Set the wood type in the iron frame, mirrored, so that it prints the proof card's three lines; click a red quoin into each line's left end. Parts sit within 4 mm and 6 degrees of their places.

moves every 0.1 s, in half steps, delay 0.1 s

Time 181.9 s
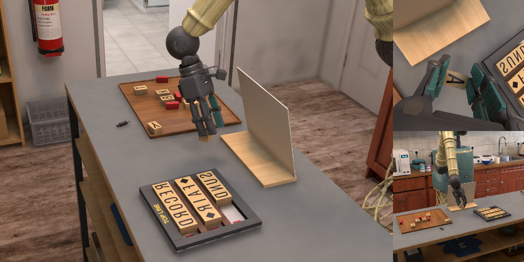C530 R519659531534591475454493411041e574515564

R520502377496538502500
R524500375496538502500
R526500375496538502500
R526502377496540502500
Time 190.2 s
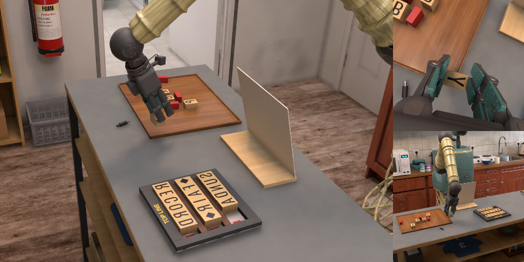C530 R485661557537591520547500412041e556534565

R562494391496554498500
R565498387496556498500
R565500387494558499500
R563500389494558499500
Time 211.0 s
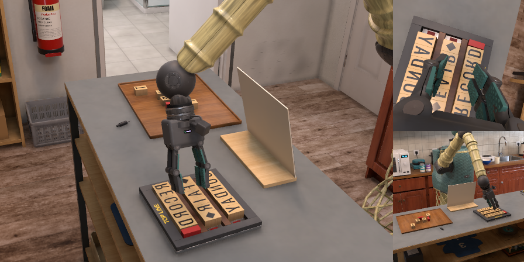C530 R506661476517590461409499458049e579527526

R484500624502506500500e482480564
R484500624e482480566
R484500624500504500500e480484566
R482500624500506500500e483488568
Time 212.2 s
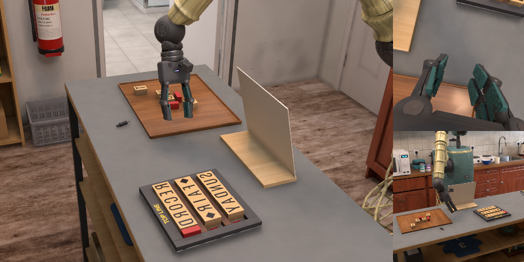C530 R496661558513590459405499468049e568519573

R482502622502504500500
R482504620502504500500
R485512610502504500500
R487516594500504500500
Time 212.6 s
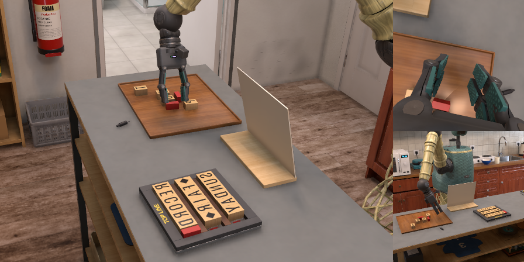C530 R492662585512590459404500472049e565521587

R492516565
R496514539502502500500
R500508516
hold
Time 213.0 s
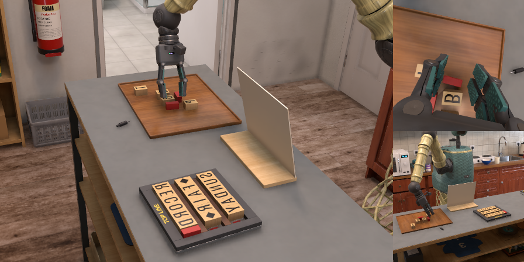C530 R491666598512590459404500474049e562525597

hold
hold
hold
hold
R502500496
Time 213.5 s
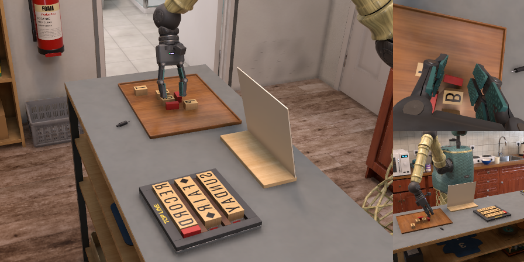C530 R491666598511591459404500474049e562525597

hold
hold
hold
R500500500
R500504500
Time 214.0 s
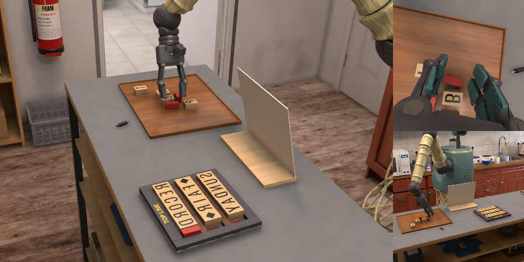C530 R491666597511591459404500474049e562525596

R502510500
R502512500
R502510500
R500508500
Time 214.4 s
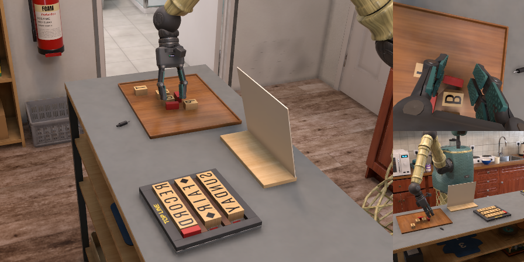C530 R491668597511591459404500474049e561526597

R500510498
R500512498
R502510500
R502508500
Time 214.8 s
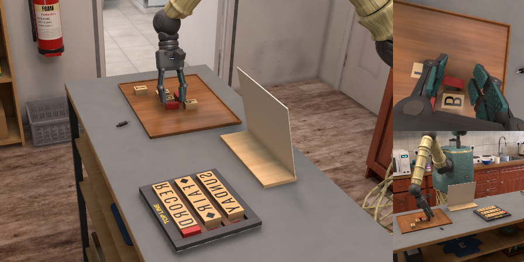C530 R490670597511591459404500474049e560528597

R502506498500500502482
R502504498
R504500500
hold
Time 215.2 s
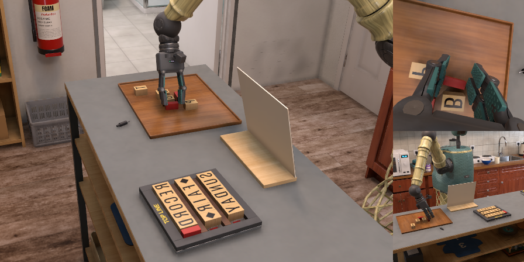C530 R491672597511591459404499474041e560528598

hold
hold
hold
R502480500
R502462498
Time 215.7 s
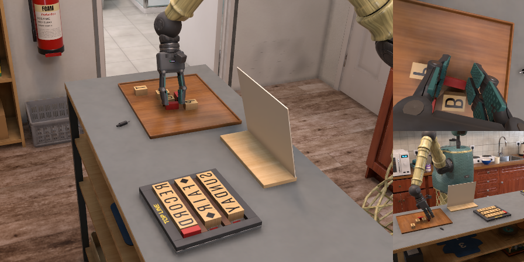C530 R491672597511591459404500474041e560528598

R504450483
R509450465500498500500
R514460438
R522472413498496502500e525472451
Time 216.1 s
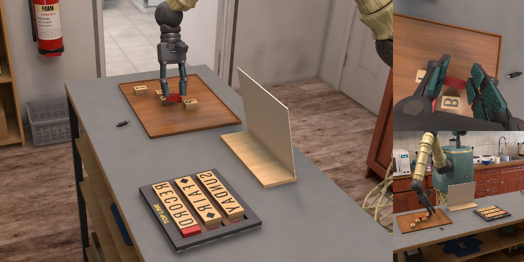C530 R492662592511591459404499473041e564523595

R526486395
R529494385500496502500
R528498381498494502500
R528500381498494504500
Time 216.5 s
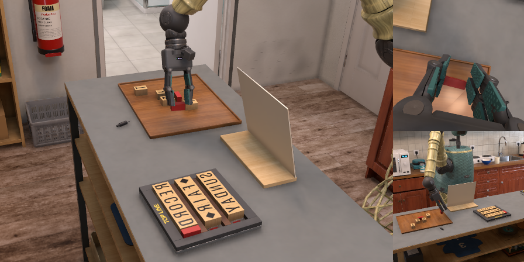C530 R497659569511591460405498470041e570517583

R529498383498496504500
R531498382498496502500
R530498380498496502500
R529498383498496502500e520496438
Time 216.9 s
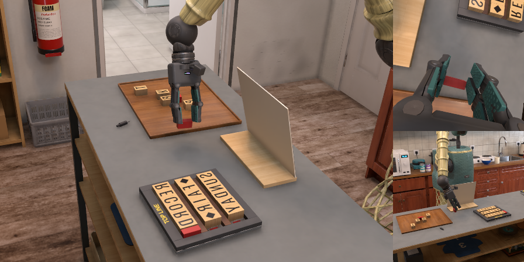C530 R504659543510591459406495467041e574514571

R527498383498496502500e520498438
R528498381498494504500e518500442
R528498381498494504500e520500442
R529498383496496502500e520504440
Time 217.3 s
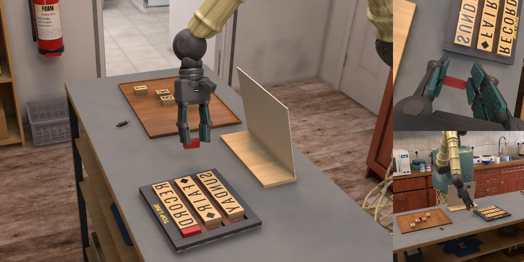C530 R509659517510591459407493463041e578514556

R529498383496496502500e520506440
R526498381498496502500
R526498381498496504500
R528500381498496504500
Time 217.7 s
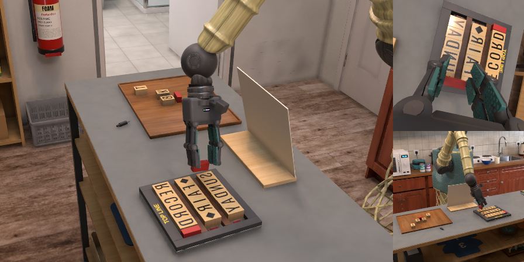C530 R515659491509591459409491460041e583515542

R529500383496496502500
R527504385496494502500
R522508395e520524440
R519512410498496502500
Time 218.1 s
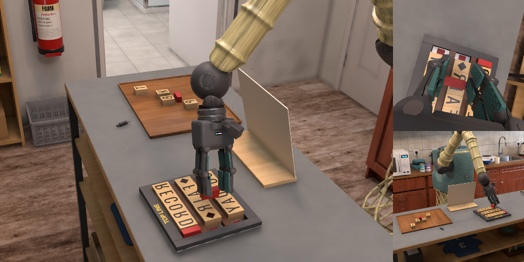C530 R521660466509590458411489457041e588519528

R516514434
R508512461
R503508486
hold
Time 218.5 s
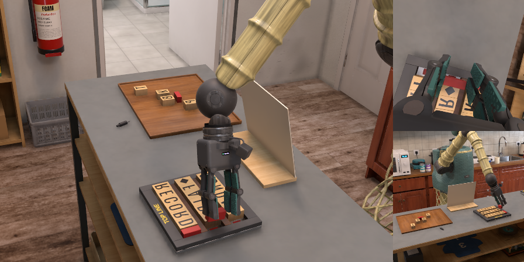C530 R524663453509590458411488456041e590523519

hold
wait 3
R500498502
hold
hold
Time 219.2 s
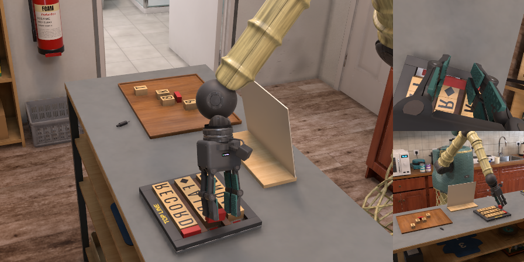C530 R524663453509590457411488456041e590523519

hold
R500504500
R500508500
R500510500500500502500
R500510500
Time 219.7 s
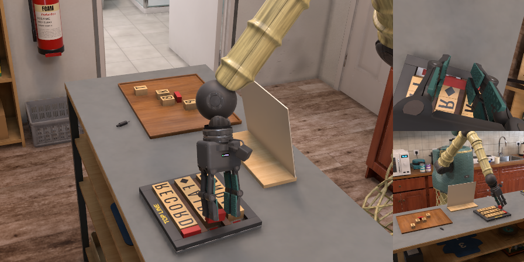C530 R524664454509590457411488456041e589524519

R500510500
R500510502
R500510502
R502510502
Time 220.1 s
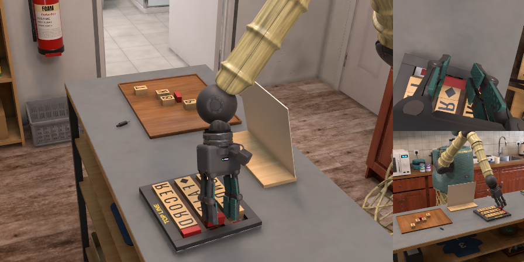C530 R524667454508590457411487456041e588525519

R504506502
R506502501
R502502500503500494500
R498506498507500487500
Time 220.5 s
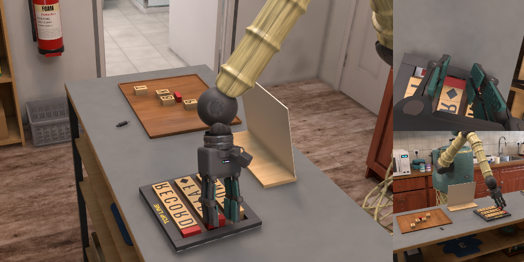C530 R524668454508590457411487456041e587525519

R496510496507500485500
R496512496505500487500
R498508498503500492500
R500506498
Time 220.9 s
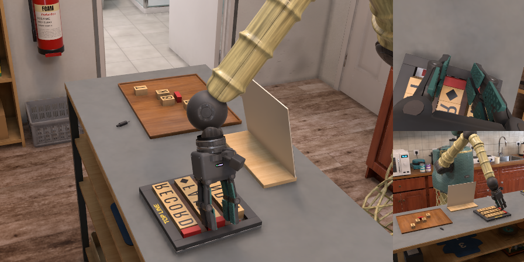C530 R523670453517591462411498455041e586530515

R500502498500500500510
R502502498500500500504
hold
R500500500
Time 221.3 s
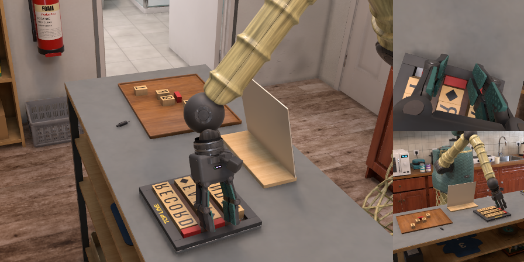C530 R523671453519591462411500455049e585531514

hold
hold
hold
R502486498500498500500
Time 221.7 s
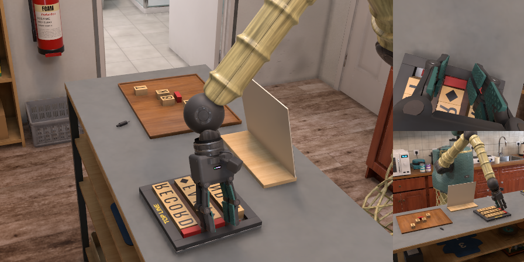C530 R523671453519591462411500455045e585531514

R502476498
R502480500500498500500
R500492500
hold
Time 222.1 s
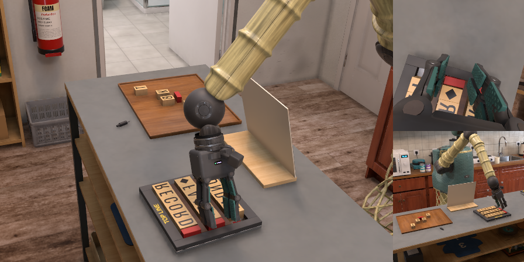C530 R523667453519591462411500454045e587529514

R500500500
hold
R502498500500500500469
hold
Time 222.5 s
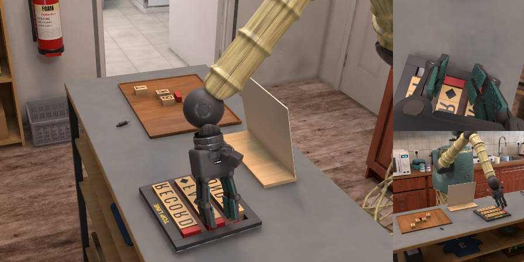C530 R523667453519591463411500454045e587529514

hold
hold
hold
hold
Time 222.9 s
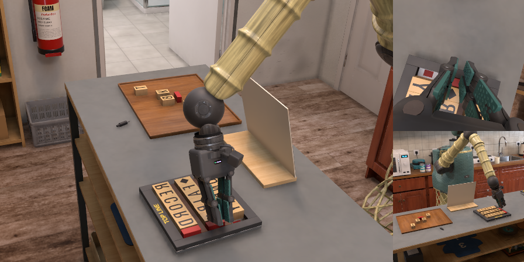C530 R523667453519591463411500454014e587529514

R500504500
R500510500
R500514500
R500514500
R502512500
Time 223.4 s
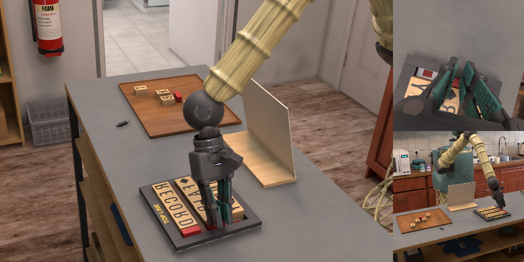C530 R523669453519591463411500454014e586530514

R502516500
R502520500
R502524500
R502526498
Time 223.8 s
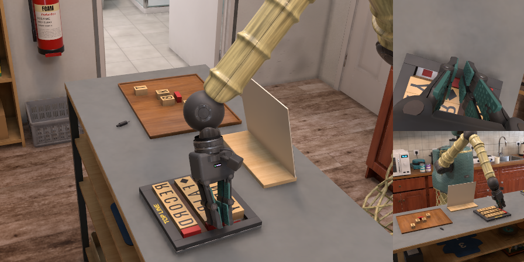C530 R523669453519591463411499454014e585531514

hold
hold
R502508500e500502498
R500490502e506492501
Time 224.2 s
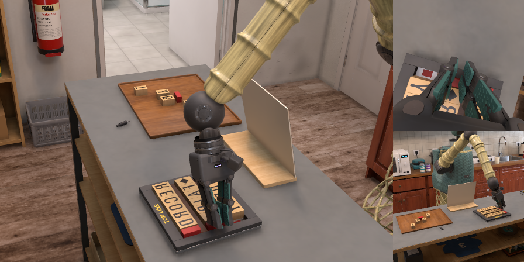C530 R523670453519591463411500454014e585531514

R499472514498496498500e507482513
R495456535498492500538e505472528
R490462563500484500500
R487476588500478500500
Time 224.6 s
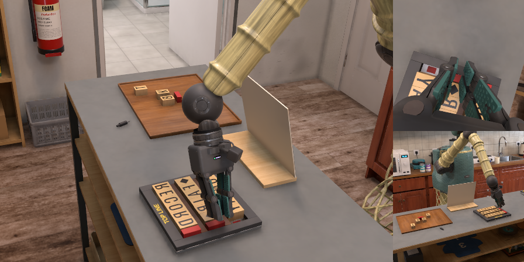C530 R523665457520591463413500451018e587527516

R483492608500474500500
R482496620500470500500
R480498625502468500500
R482500624502468498500e467494557
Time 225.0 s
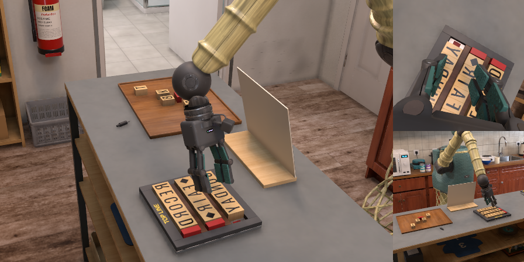C530 R519661479526591467423499436052e581522531

R480502625502468498500
R480502625502468500500
R480500627502468500500
R480498627502468500500
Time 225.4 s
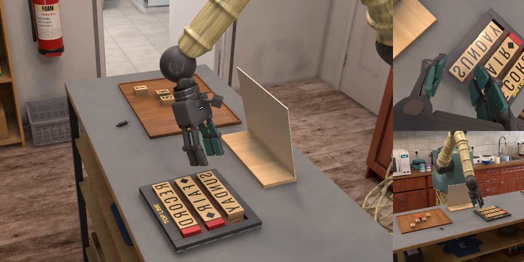C530 R515661506534591474440500420052e574521545

R480500625502468500500
R478500625502470500500
R478500625502470500500e481504554
R478500625502468500500e483504552
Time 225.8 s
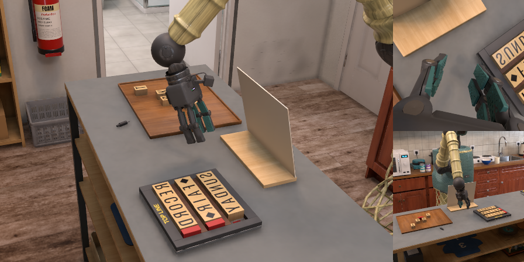C530 R511661533539591483460500408052e569521559

R478500625502468502500e483506554
R478500627502468502500e485506554
R478500627502468500500e485508554
R476498625502468500500e485508554
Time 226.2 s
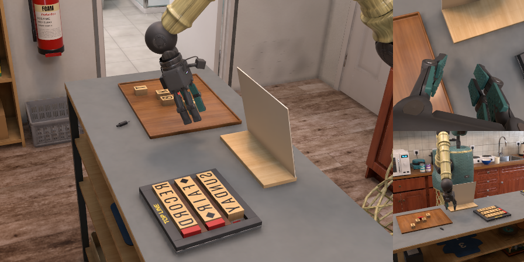C530 R507662561541591492483500402052e565522572

R476498625502468500500e487508554
R478498627502468500500e489510555
R476502627502468502500e489512555
R476506625502470502500e487514554
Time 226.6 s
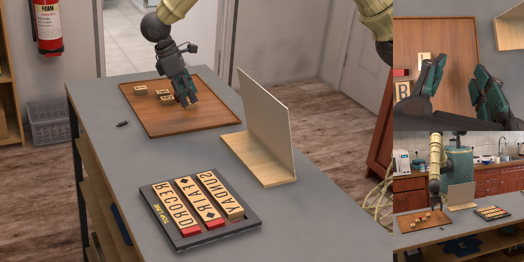C530 R502661588542590502506500400052e563524585

R479510613502472502500e487516548
R481514594502476500500e488518539
R487514568502482500500e489518527
R490514541502488502500e491512515
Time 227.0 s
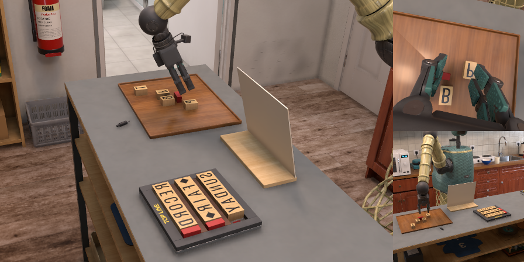C530 R498664612541591511526500403052e560528597

R496508519e494506505
Re498502498
hold
R500498500500500500500
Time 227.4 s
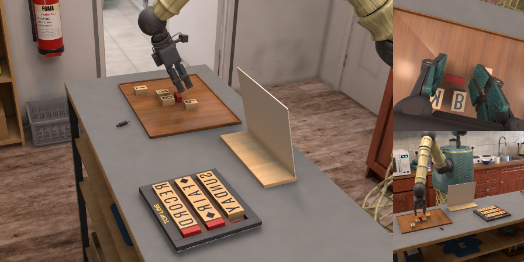C530 R497666618540591513531500405052e559529599

R500500500
R502510500
R502520498
R502524498
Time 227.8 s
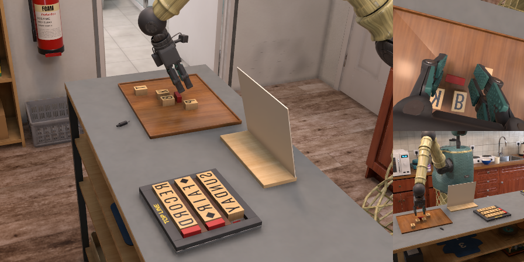C530 R497667618540591513531500405052e558530599

R500520498
R500514500
R502508500
R502504498
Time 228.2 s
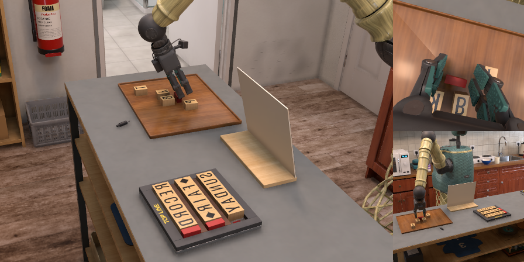C530 R497671618540591513531500405052e556532599

hold
hold
R500498500500500500479
hold
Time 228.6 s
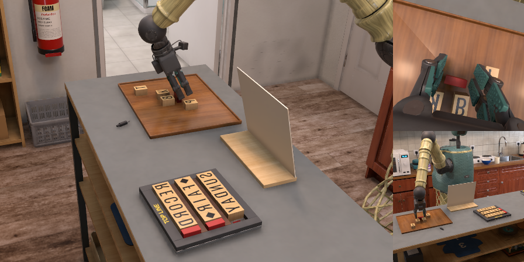C530 R497672618540591513531500405052e556533599

hold
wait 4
R502498498
hold
R502498498
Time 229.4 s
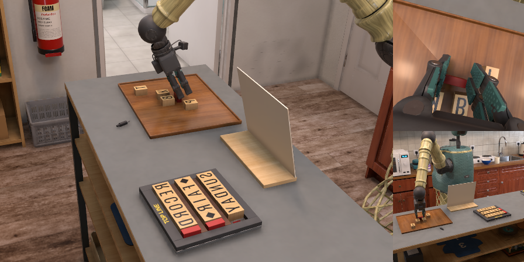C530 R497672618540591513531500405041e556533599

R502498498
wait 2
R502480500
R502460496
R506450483500504500500
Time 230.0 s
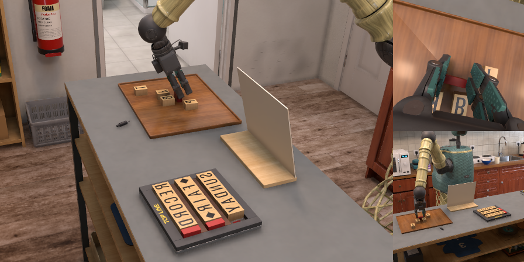C530 R497671618540591513531500405041e557532599

R511450467500508500500
R518460440498514500500
R524472413498522500500
R530486395498528498500
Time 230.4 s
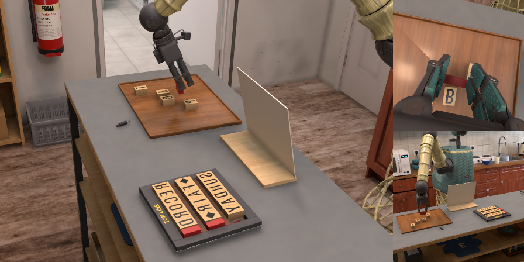C530 R499661611540591510525500403041e562525596

R533496382498530498500
R532500380496532498500
R532500380496532498500
R534498380496532500500
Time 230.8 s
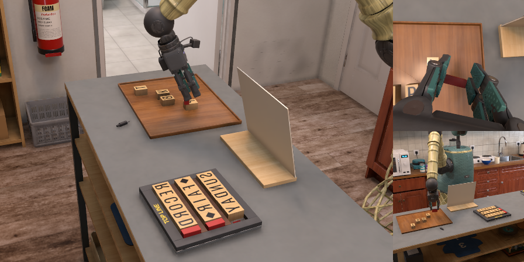C530 R505659586542591500504499400041e565521585

R534498380496532500500
R532498378496532500500
R532500380496532500500
R530500380496532500500
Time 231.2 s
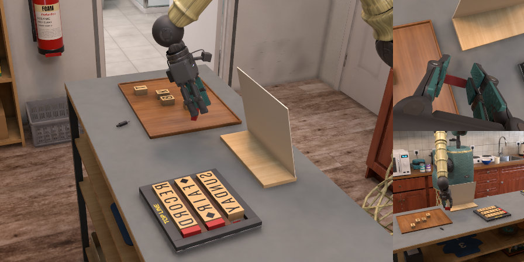C530 R512659560541591489480497402041e569518574

R532500380494532501500
R532498378494532503500
R532498380496532502500
R530498380496532500500
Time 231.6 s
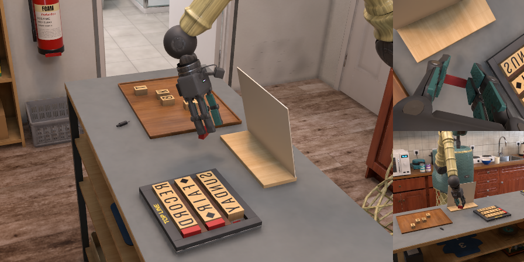C530 R519659534536591477458494409041e574515564

R530500378496532500500
R530500378496532502500
R530498380496532502500e533494443
R530498380496532502500
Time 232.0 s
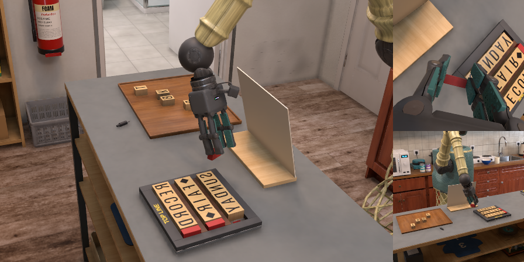C530 R525659508529590468438492422041e580514553

R530500380496532502500
R528502381496532502500
R529504383496532502500
R528510393498530502500
